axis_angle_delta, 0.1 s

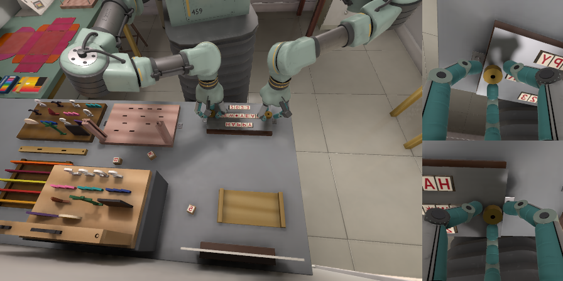R 342 -52 48, 0 0 -100, -69 -73 0, 34, tips 0 -25 146, 21 13 146, -22 12 147. L 396 149 49, 0 0 -100, 52 -85 0, 34, tips 0 25 147, 21 -12 147, -21 -12 147. Base. Camera 794 -93 640, -49 3 -87, 17 98 -7

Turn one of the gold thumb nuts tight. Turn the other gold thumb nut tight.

right position: 0.0 0.0 0.1; rotation: 0.00 0.00 1.00 31.5; gripper: 3.4; thumb: 0.0 0.0 0.0; index: -0.1 -0.1 0.0; middle: 0.0 0.0 0.0
left position: 0.0 0.0 0.0; rotation: 0.00 0.00 1.00 31.5; gripper: 3.4; index: 0.0 0.1 0.0; middle: 0.0 0.0 0.0
base: 0.0 0.0 0.0
